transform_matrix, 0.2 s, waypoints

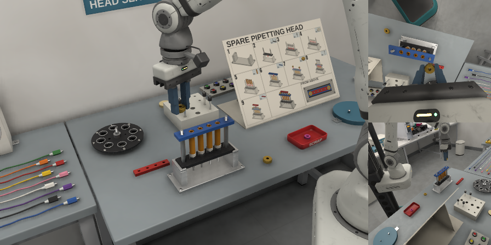R 505 -100 237, 0 0 -100, 47 88 0, 24. Base. Camera 234 622 665, 29 -80 -52, -95 -31 -6
matrix: -0.884 0.468 0.000 0.505 0.468 0.884 -0.001 -0.100 0.000 -0.001 -1.000 0.237; gripper: 0.024
base: 0.000 0.000 0.000

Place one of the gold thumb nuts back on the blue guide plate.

matrix: -0.882 0.471 0.006 0.507 0.471 0.882 0.003 -0.100 -0.003 0.005 -1.000 0.224; gripper: 0.019
